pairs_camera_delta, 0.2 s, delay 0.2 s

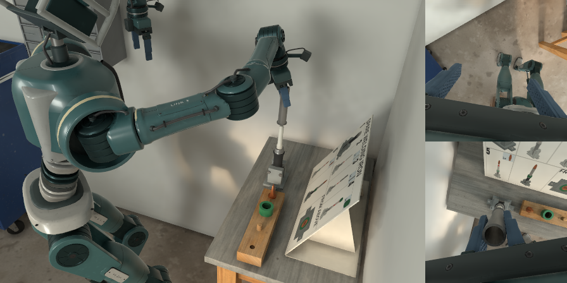R 222 -127 1192, 29 77 57, 10 57 -82, 26. L -240 -312 1337, 1 82 57, 48 49 -73, 110. Base. Camera 894, -1 -82 -57

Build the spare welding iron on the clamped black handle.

R: position x=+1 y=+37 z=+25 grip=-25 | L: position x=+0 y=+0 z=+0 | base forward=+0 left=+0 turn_left=+0.0
